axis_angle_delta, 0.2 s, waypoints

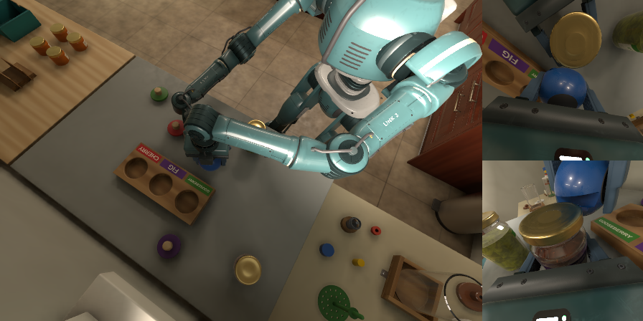R 542 49 914, -18 95 -27, 98 18 0, 70. L 580 85 969, 0 0 -100, -87 50 0, 66. Base. Camera 641 341 1571, -22 -33 -92, -88 47 4

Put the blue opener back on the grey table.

right position: 0.0 0.0 0.0; gripper: 5.8
left position: -0.2 -0.1 -0.4; gripper: 5.4
